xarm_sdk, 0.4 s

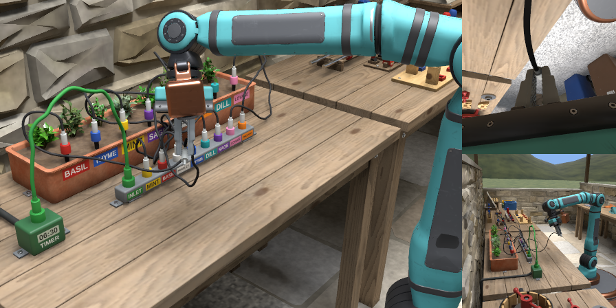R 458 302 1016, -33 32 -89, -69 -72 0, 10. Camera -297 969 1527, 61 -65 -46, -72 -69 1
arm.set_servo_cartesian([457.7, 301.9, 1016.2, -179.9, 27.6, -43.9])
arm.set_gripper_position(79)

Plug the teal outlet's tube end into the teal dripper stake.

arm.set_servo_cartesian([504.4, 244.1, 1107.3, -180.3, 15.8, -43.1])
arm.set_gripper_position(0)
